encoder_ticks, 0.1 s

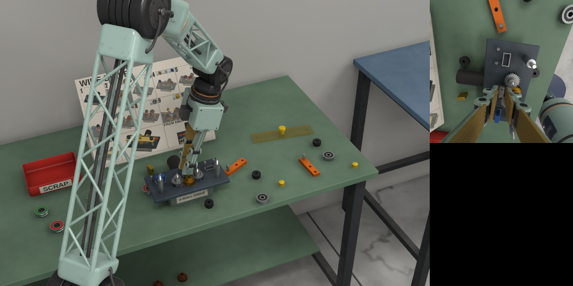R joints 47 27 113 14 54 33, 493 -392 103, 0 29 -96, -100 -1 0, 18. Torso joints 9. Base. Camera -893 1 1298, 75 -26 -61, -36 -93 -4
2577,2356,3329,2208,2659,2426,18,9,0,0,2048

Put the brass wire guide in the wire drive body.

2577,2343,3320,2206,2680,2434,18,9,0,0,2048
